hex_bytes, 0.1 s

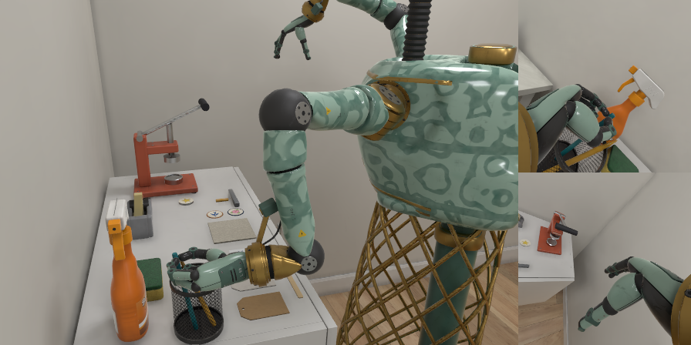R 95 106 1206, 0 100 0, -86 0 50, 81, tips 13 -10 103, 18 89 104, 3 90 105. L -130 352 532, -84 10 53, 52 -11 85, 0, tips 15 -29 91, 17 -43 93, 6 -37 58. Camera 482, 0 36 93, 100 0 0

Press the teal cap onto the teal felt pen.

8008008008008008000008008008008008008008008008007F67EF8268107E77BDFF3800800800800800800800800800
